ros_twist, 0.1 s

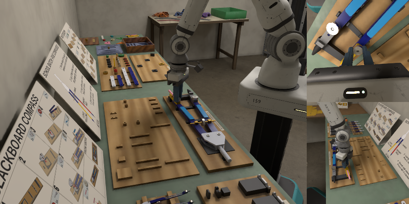R 279 -332 50, 0 0 -100, 100 10 0, 23. Base. Camera 1147 132 511, -74 -50 -44, -55 83 -1

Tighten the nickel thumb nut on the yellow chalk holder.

twist: {linear: {x: 0.000, y: 0.000, z: 0.000}, angular: {x: -0.01, y: 0.01, z: -2.04}}
gripper: {position: 0.000}
cmd_vel: {linear: {x: 0.000, y: 0.000}, angular: {z: 0.00}}
